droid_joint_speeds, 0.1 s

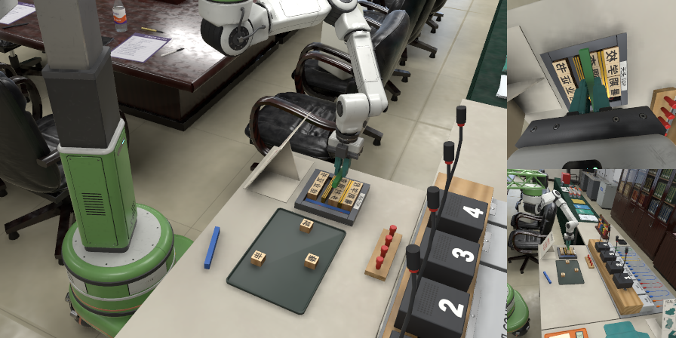R joints -37 95 126 112 -80 -54 40, 684 -60 94, 0 0 -100, 90 -43 0, 13. Torso joints 482. Base. Camera 429 -1313 1042, -1 80 -61, 100 3 3

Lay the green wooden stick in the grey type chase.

[-0.19, -0.01, 0.16, 0.78, 0.64, -0.10, -0.89, 0.92, -0.030, 0.000, 0.000, 0.00]
